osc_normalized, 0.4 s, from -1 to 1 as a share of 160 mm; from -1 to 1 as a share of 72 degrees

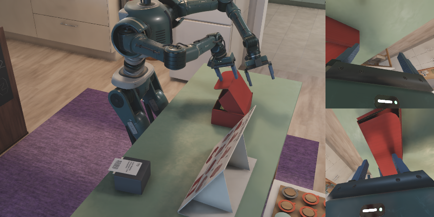R 474 -30 996, 36 18 -91, -93 2 -37, 68. L 603 174 910, 46 -28 -84, 81 51 28, 110. Base. Camera 842 -1604 1812, -35 77 -53, 91 42 0

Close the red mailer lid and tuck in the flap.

[0.000, 0.000, 0.000, 0.000, 0.000, 0.000, -0.23, 0.394, -0.259, -0.075, 0.018, -0.019, -0.221, -1.00, 0.000, 0.000, 0.000]
